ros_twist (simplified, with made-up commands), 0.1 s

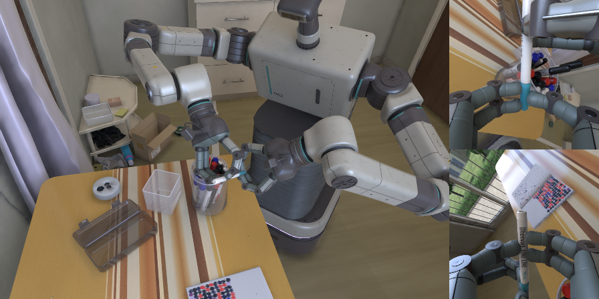R 713 42 908, 41 67 -62, 28 -74 -61, 4, tips 0 -12 129, 12 9 130, -12 9 130. L 647 40 874, 27 -74 -62, -41 -67 62, 5, tips 0 12 128, 12 -10 130, -12 -10 130. Camera 1119 280 1412, -64 -39 -66, -54 84 3

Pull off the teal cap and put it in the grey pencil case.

right_twist: {linear: {x: 0.009, y: 0.003, z: 0.008}, angular: {x: 0.00, y: 0.00, z: 0.00}}
right_gripper: {position: 0.000}
right_thumb: {thumb_x: 0.000, thumb_y: 0.000, thumb_z: 0.000}
right_index: {index_x: 0.000, index_y: 0.000, index_z: 0.000}
right_middle: {middle_x: 0.000, middle_y: 0.000, middle_z: 0.000}
left_twist: {linear: {x: -0.017, y: 0.003, z: -0.013}, angular: {x: 0.00, y: 0.00, z: 0.00}}
left_gripper: {position: 0.000}
left_thumb: {thumb_x: 0.000, thumb_y: 0.000, thumb_z: 0.000}
left_index: {index_x: 0.000, index_y: 0.000, index_z: 0.000}
left_middle: {middle_x: 0.000, middle_y: 0.000, middle_z: 0.000}
